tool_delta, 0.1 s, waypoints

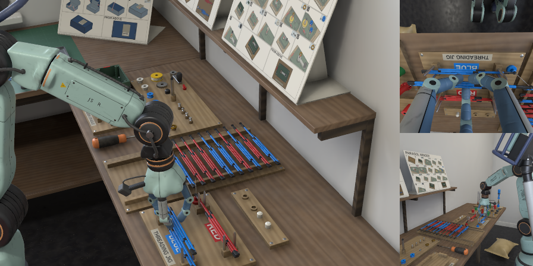R -97 875 1033, 8 100 -3, 15 1 99, 17, tips 0 -15 146, 12 5 144, -18 9 148. Base. Camera 952, -2 53 85, 100 4 0

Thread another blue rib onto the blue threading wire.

R503500524500500500486t500504498i496501499m511494495 B500500500
